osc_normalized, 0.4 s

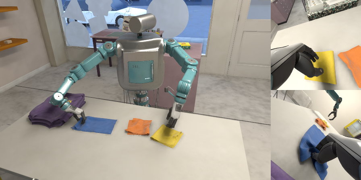R 508 -428 814, 4 15 -99, 26 95 15, 0, tips 14 42 121, 16 57 124, 5 56 124. L 661 128 900, -31 -32 -90, -95 10 29, 34, tips 15 -22 124, 21 -71 125, 4 -71 125. Base. Camera 1570 -64 1618, -88 1 -48, 3 100 -4

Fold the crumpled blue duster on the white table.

[0.015, 0.039, 0.130, -0.053, 0.006, 0.006, 1.00, -0.001, 0.006, -0.005, 0.000, 0.000, 0.000, 0.001, -0.006, -0.002, 0.000, 0.000, 0.000, 0.000, 0.000, 0.000, 0.29, 0.000, 0.000, 0.000, 0.000, 0.000, 0.000, 0.000, 0.000, 0.000, 0.000, 0.000, 0.000]
